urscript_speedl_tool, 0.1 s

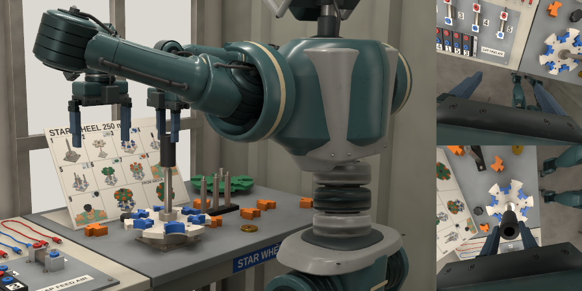R -123 250 1476, 0 100 0, 72 0 -70, 39. L -244 216 1238, 0 100 -1, 71 0 71, 110. Base. Camera 527, 0 18 98, 100 -1 0

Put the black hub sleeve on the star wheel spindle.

speedl(in_tool([-0.002, 0.000, 0.101, 0.00, 0.00, 0.00]), a=5) # right
rq_move(190) # right
speedl(in_tool([0.000, 0.000, 0.000, 0.00, 0.00, 0.00]), a=5) # left
rq_move(0) # left
set_base([0.000, 0.000, 0.00])
